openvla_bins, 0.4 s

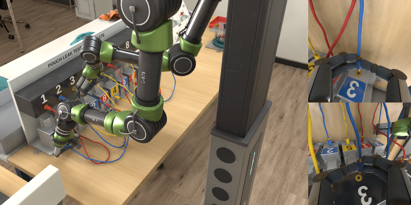R -294 -36 1380, -39 82 42, -39 26 -88, 5, tips 0 -10 126, 12 12 130, -12 12 131. L -356 188 1363, -5 49 87, -58 69 -42, 5, tips 0 10 126, 12 -12 130, -12 -12 131. Base. Camera 971, -2 -81 -58

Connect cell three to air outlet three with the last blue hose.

128 128 128 128 128 128 0 128 128 128 128 128 128 128 128 128 128 128 129 128 128 128 0 128 132 133 128 124 131 128 124 131 128 128 128
